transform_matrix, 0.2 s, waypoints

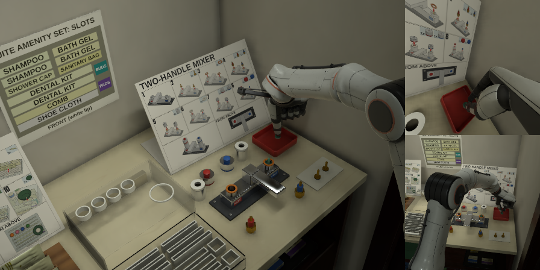R 703 -264 66, -1 0 -100, 51 -86 -1, 0, tips 21 54 176, 23 78 179, 9 61 98, -14 58 87, -31 57 79. Base. Camera -11 595 964, 61 -47 -64, -64 -76 -6
matrix: 0.857 0.515 -0.006 0.703 0.515 -0.857 0.003 -0.264 -0.004 -0.006 -1.000 0.066; gripper: 0.000; thumb: 0.021 0.054 0.176; index: 0.023 0.078 0.179; middle: 0.009 0.061 0.098; ring: -0.014 0.058 0.087; little: -0.031 0.057 0.079
base: 0.000 0.000 0.000

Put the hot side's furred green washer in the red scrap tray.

matrix: 0.858 0.514 -0.005 0.703 0.514 -0.858 0.003 -0.264 -0.003 -0.005 -1.000 0.051; thumb: 0.022 0.059 0.175; index: 0.024 0.074 0.177; middle: 0.009 0.062 0.098; ring: -0.014 0.058 0.088; little: -0.030 0.057 0.079
